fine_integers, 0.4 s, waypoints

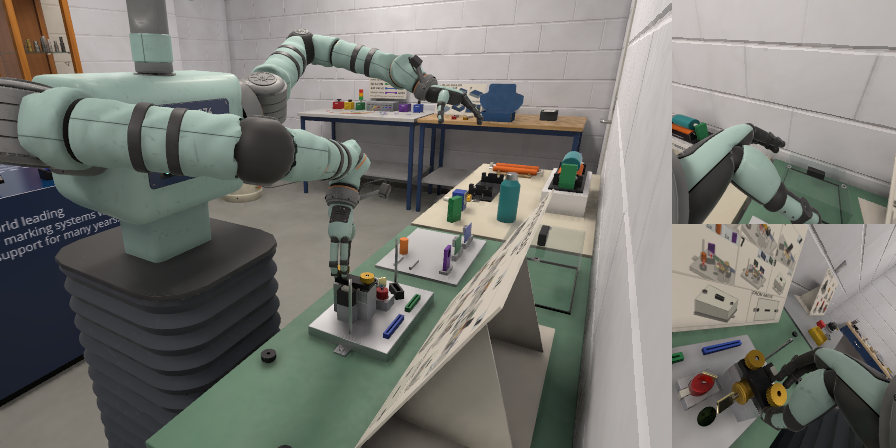R 319 116 110, -1 0 -100, 30 -95 0, 34, tips 13 16 104, 20 63 105, 5 63 105. L 408 513 340, 49 -59 -64, -77 -64 0, 81, tips 13 9 104, 18 -86 105, 4 -88 105. Base. Camera 682 -500 469, -49 80 -36, 86 52 -2
31852,11586,11028,-31024,-4795,95,3433,1282,1595,10436,2025,6265,10500,538,6312,10503,40790,51296,34029,23172,-10891,10849,8060,1298,856,10351,1788,-8587,10534,361,-8765,10518,0,0,0

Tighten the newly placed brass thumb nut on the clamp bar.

31810,11580,10982,-31010,-4717,77,2559,1282,2095,10436,2025,5865,10500,538,5812,10503,40788,51287,34032,23179,-10903,10858,8060,1288,857,10348,1791,-8752,10537,366,-8728,10512,21,-7,0
